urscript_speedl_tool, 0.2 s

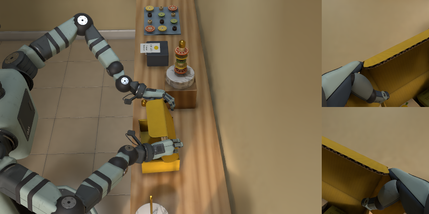R 47 1079 792, 43 75 50, 87 -48 -2, 43, tips 13 8 105, 20 64 105, 5 65 105, -8 34 55. L 25 1076 969, 50 76 -42, -86 49 -14, 44, tips 12 -8 105, 20 -65 105, 5 -64 105, -8 -34 56. Base. Camera 1219, 0 74 68, 100 0 0

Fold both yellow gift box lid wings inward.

speedl(in_tool([0.009, -0.007, -0.060, -0.04, 0.09, 0.27]), a=5) # right
rq_move(125) # right
set_thumb([0.000, 0.010, 0.000]) # right
set_index([0.000, 0.000, 0.000]) # right
set_middle([0.000, 0.000, 0.000]) # right
set_ring([0.000, 0.000, 0.000]) # right
speedl(in_tool([0.005, 0.006, -0.082, 0.04, 0.05, -0.30]), a=5) # left
rq_move(123) # left
set_thumb([-0.001, -0.013, -0.002]) # left
set_index([0.000, 0.000, 0.000]) # left
set_middle([0.000, 0.000, 0.000]) # left
set_ring([0.000, 0.000, 0.000]) # left
set_base([0.000, 0.000, 0.00])
